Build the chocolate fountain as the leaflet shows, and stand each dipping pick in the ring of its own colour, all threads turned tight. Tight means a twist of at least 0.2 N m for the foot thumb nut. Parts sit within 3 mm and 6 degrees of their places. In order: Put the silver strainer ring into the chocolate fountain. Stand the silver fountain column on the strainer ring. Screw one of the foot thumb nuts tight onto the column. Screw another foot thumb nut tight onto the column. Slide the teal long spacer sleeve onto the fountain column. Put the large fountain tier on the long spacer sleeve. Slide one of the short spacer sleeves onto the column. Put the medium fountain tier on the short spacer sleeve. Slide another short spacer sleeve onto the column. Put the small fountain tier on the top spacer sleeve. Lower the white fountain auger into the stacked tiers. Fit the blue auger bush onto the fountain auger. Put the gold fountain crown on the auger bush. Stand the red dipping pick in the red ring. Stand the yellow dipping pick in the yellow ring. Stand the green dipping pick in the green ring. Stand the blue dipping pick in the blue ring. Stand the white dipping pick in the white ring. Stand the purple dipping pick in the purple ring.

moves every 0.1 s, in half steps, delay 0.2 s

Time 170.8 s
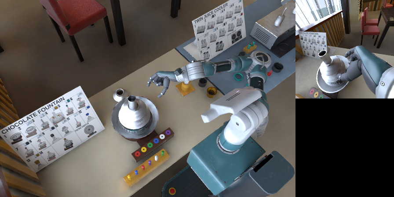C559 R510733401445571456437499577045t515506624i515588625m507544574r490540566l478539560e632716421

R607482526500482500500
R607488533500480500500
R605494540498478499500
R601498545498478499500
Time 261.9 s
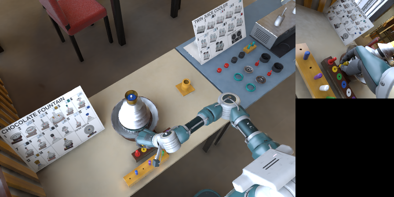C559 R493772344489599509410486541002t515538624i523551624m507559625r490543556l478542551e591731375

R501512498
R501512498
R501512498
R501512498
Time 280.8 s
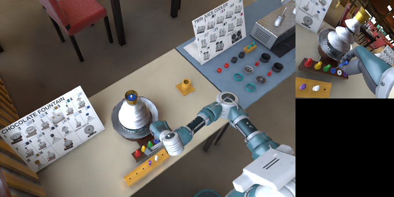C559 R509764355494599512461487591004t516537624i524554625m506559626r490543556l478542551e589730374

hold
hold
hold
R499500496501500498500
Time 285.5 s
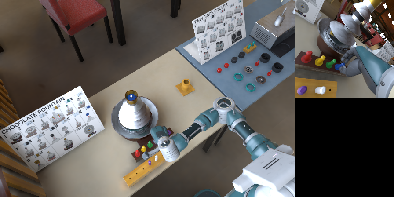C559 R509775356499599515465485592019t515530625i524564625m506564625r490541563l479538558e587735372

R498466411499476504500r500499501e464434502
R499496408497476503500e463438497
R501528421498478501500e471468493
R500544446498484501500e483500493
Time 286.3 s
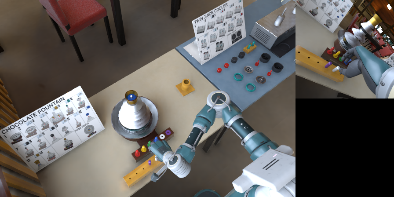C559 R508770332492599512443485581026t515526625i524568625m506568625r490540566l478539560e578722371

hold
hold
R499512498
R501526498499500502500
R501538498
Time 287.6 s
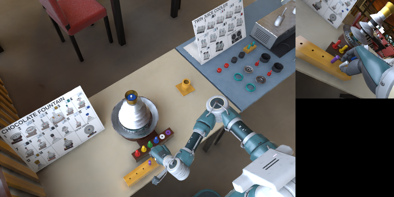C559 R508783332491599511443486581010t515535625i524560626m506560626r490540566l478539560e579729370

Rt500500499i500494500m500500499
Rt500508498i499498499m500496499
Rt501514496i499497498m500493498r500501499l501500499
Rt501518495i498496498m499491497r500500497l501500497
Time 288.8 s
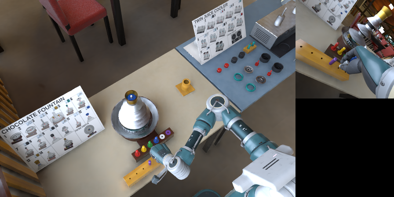C559 R508777332491599511443486581003t516538625i524553625m506560626r490540560l479540555e579726371

R511420545501512498500e525424522
R519428568500516500500e546432527
R524450587500520500500r499501499l500501499
R526474594500520500500
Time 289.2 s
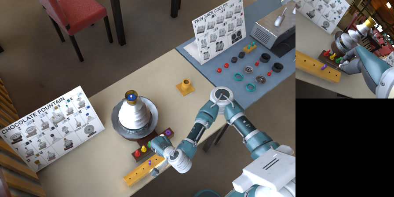C559 R509761337492599512446486583003t516539625i524554625m506560626r490541558l479540553e581714374

R524506585501518498500
R519534567501516498500m499489495r500501499l500501499
R512560543500514500500e527528506
R506572527500512500500r500501499e516534503
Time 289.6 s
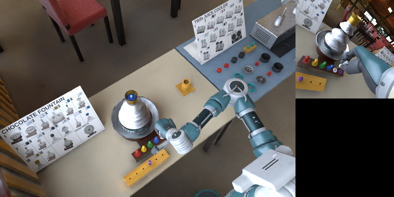C559 R515755355493599512458486590003t516539625i524554625m506560626r490541557l478541552e593709379

R505564512502508501500m500489495r500501499e503534497
R503546503t499513495i499497499e502524499
R501522496e499512498
hold
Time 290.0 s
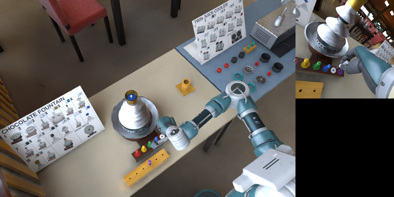C559 R517768363495599512466486593003t516539625i524553625m505560626r490542556l478542551e597716379

hold
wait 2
R499500496502500499500
R498502493505500497500
R499506491507500498500
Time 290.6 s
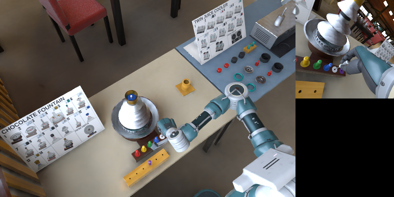C559 R517771362494599513466486593003t515538625i524553625m506560626r490543556l478542551e597717379

R499508491
R500510494502500499500
R501510498
R501512498
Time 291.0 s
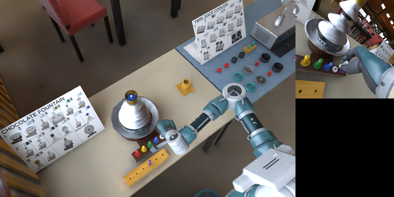C559 R517772361496599516466483593003t515538625i524553625m506560626r490543556l478542551e594718378

R501512498
R499512498
R499512498
R499512498
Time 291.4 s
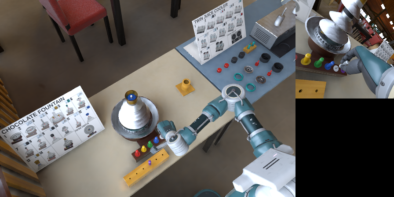C559 R517774361496599517466483592003t515538625i524553625m506560626r490543556l478542551e594719378

R501512498
R501510496t498513496
R501510496
R499510498
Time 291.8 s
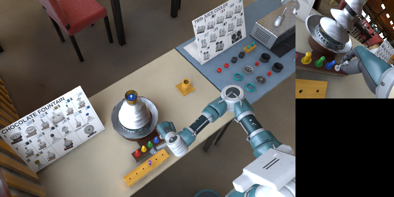C559 R517777362496599517466483592003t515538625i524553625m506560626r490543556l478542551e594721378

R499512498
R499512498
R501512498
R501512498
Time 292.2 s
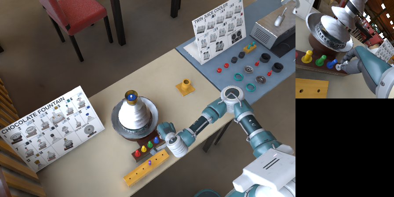C559 R517780361496599517466483592003t515538625i524553625m506560626r490543556l478542551e594723377

R501512498e498500499
R499512498i500499499
R499508498
hold
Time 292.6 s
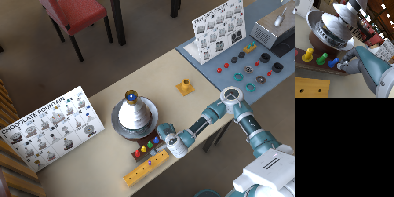C559 R517782361496599517466483592003t515538625i524553625m506560626r490543556l478542551e594723377

hold
Rt499512496i499498500m500490495
Rt500505499i500499500m500496498
Rt500499500i500501500m500501500
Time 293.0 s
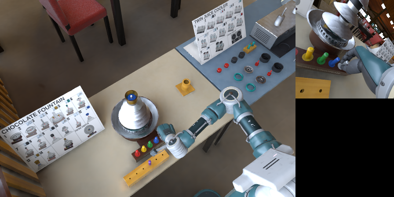C559 R517783361496598517466483592003t515538625i524553624m506560626r490543556l478542551e594724377

Rt500499500
Rt500498500i500502500m500501500
Rt500498500i500503500m500502500
Rt500495500i500505500m500504500r500500501
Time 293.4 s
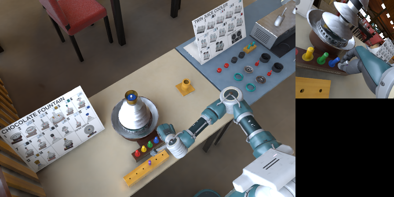C559 R517783361496599517466483592006t515537625i524554624m506562626r490543556l478542551e594724377

Rt500493499i500509500m500506499r500499502l500500503
Rt500495499i500506501m500503499r500498506l501498505
Rm500499499r500499504l501497506
Rm500496500r500499506l500499503
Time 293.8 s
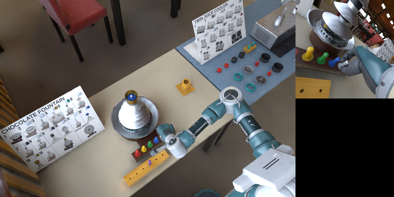C559 R517783361496599517466483592019t515531625i524562625m506567626r490542558l478542553e594724377

R499486498r500499505l500500502
R499470498l500500502
R499446496r500500502
R498430493500498500500t500498500i500502500m500502500r500500501e502462507
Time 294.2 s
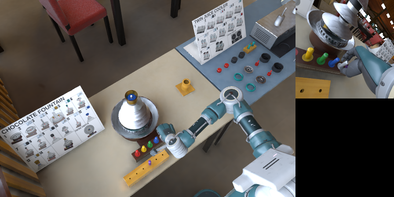C559 R517781361496599517466483592018t515530624i524563625m506564626r490540565l478540557e594723378

R489426474500494500500t500496500i500505500m500505500l501500501e487460502
R477434451498490499500t500496500e468468495
R463452424498484499500e445480483
R455466409498480501500l500499501e434488476
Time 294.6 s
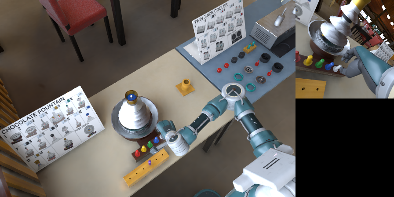C559 R516768358495599516464483592023t515528624i524566625m506567626r490540566l479540559e593717378

R453486400498480501500e428498470
R454502398498480501500
R458522410498482499500
R464536424498484499500
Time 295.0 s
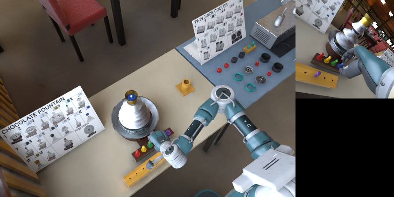C559 R505763337493599514450485585027t515526624i524568625m506568626r490540566l479539560e576715372

R479544452498490501500
R489540474498494501500
R499526491
R499510496500498500500
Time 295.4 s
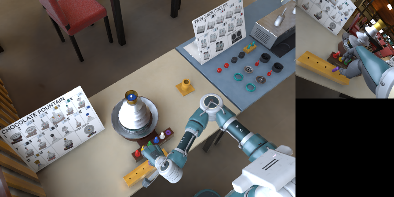C559 R500771327492599511444486581027t515526624i524568625m506568626r490540566l479539560e569721366

hold
hold
R502510499e502500501
R505524497e504508501
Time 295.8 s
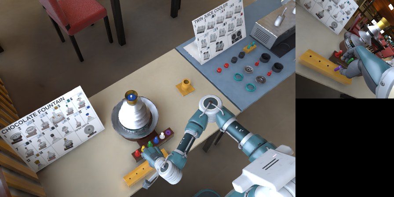C559 R500772326492599511443486581027t515526624i524568625m506568626r490540566l479539560e569721366

R503536497e502514499
R501542496502498501500t500502500i500497500m500497500
R501538498t500505500i500495500m500494500
R501530498i500495500
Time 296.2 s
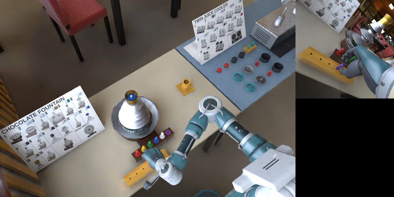C559 R500778326492599511443486581027t515526624i524568625m506568626r490540566l479539560e569723366

R500516500t500504500i500495500m500494500
R501506498t500504500i500495500m500494500
Ri500495500m500494500
Rt500504500i500494500m500494499
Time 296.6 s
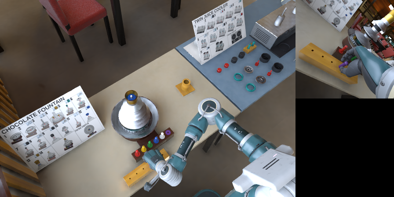C559 R500783326491599512442485580014t515532624i524561626m506560626r490540566l479539560e569726365

Rt500504500i500494500m500494499
Rt500499500i500494500m500499499
Rt500502499m500499499
Rt500508498i499497499m500496498r500500499l500501499
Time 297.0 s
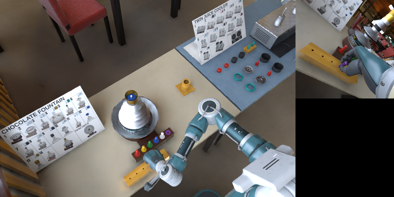C559 R500783326491599512442485580007t515533625i524554626m506556626r490540566l479539560e569726365

Rt501515495i498496497m500493497r500500497l501500497
Rt501514496
R499496498i498495498m500492497r500500497l501500497
R499482498r500500497l501500497
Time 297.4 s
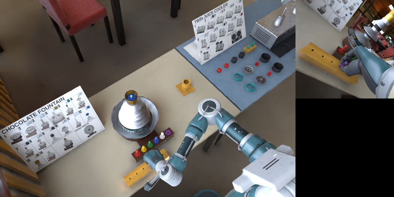C559 R500783326491599512442485580005t515535624i524553625m506556625r490540564l479539558e569726365

R499466498r500500497
R501448498i499495498r500500497l500500498e498470506
R502434501r500500497l500500498e500462508
R506424508e507454512
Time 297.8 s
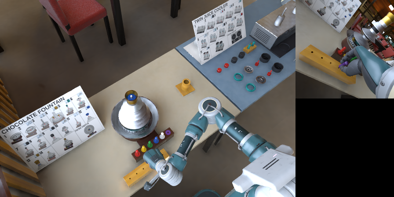C559 R500779326491599512442485580005t515535624i523553625m507556626r490540561l480539555e569725366

R512422522r500501498l500501498
R528426546
R542438569500502500500
R550452584m499492496r499501499l500501499
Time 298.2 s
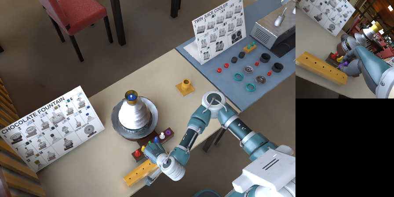C559 R503762331491599512442485580005t515535624i524553625m507556626r491540558l479540552e574714370

R552464589e607476545
R555478594
R556492592i499496498r500502499l500501499
R553518587e607502518
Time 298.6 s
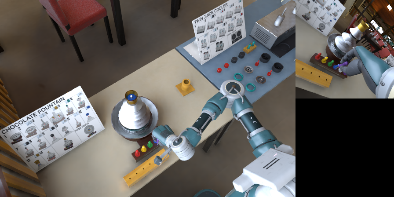C559 R514754350491599512443485581005t515535624i524553625m506556626r490541557l478541551e595709379

R548538577t501514496i499495498m499491496
R535558557500502500500t501516495
R522568536t500514496
R510562516t500512496i499495498m500492496
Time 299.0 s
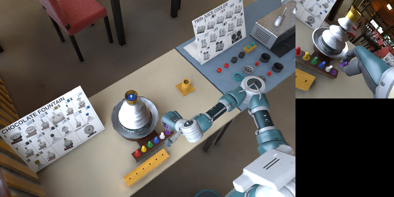C559 R523759365491599512443485581004t515535624i524553625m506556626r490543556l478542551e611710382

R503546505t500511496
R501524498i499496499
hold
hold
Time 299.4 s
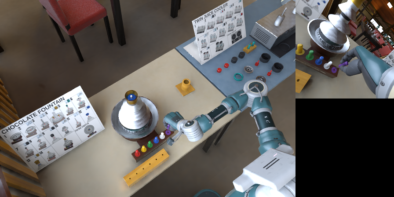C559 R525770368491599512444485581004t515535624i524553625m506556626r490543556l478542551e617717381

hold
R499498498
R499500498499500496500
R499502498500500494500
R497504497499500496500
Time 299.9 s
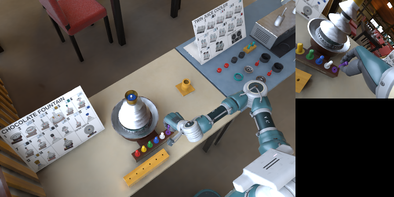C559 R525771368492599512443486581005t515535624i524553625m506556626r490543556l478542551e617718381

R499508496499500498500
R499512496e496500499
R501512496
R499510498
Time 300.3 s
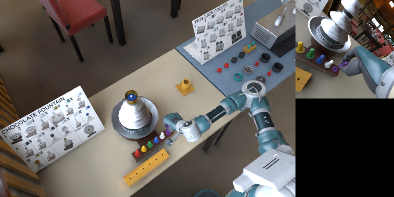C559 R525772368495599511443488581005t515535624i524553625m506556626r490543556l478542551e616718381

R501512498
R501512498
R501512498
R501512498
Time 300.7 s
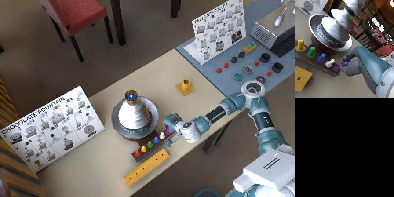C559 R525775368495599511443488581005t515535624i524553625m506556626r490543556l478542551e615718381

R499512498
R499510498
R499510498
R501510496
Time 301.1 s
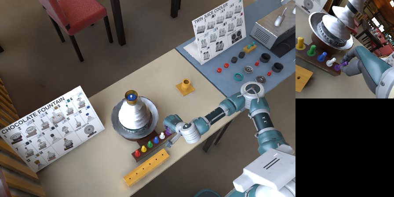C559 R525777368495599511443488581005t515535624i524553625m506556626r490543556l478542551e615720381

R501512496
R499512496
R499512498
R499510498
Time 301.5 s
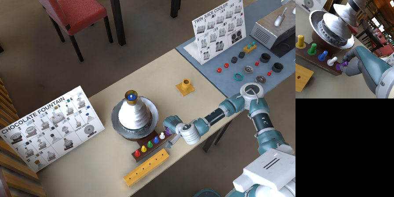C559 R525780368495599511443488581005t515535624i524553625m506556626r490543556l478542551e615722381

R501510498
R501512498
R501510498
Rt499512496i499498499
